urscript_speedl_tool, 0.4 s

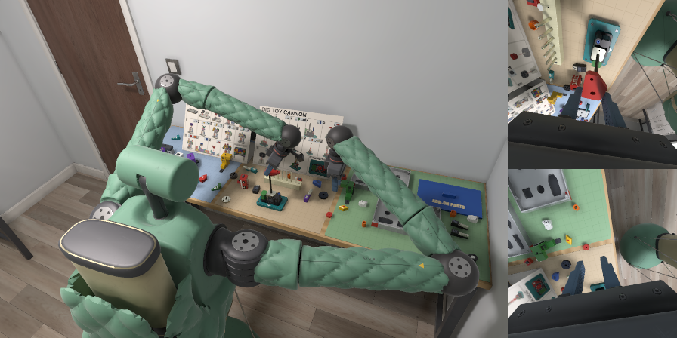R 224 847 931, 0 100 0, -44 0 -90, 30. L -24 868 1079, -42 88 21, -43 0 -90, 37. Camera 1058, -6 62 78, 99 10 0

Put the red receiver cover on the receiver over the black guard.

speedl(in_tool([0.000, 0.000, 0.000, 0.00, 0.00, 0.00]), a=5) # right
rq_move(186) # right
speedl(in_tool([0.013, 0.002, 0.021, 0.00, -0.01, 0.00]), a=5) # left
rq_move(188) # left
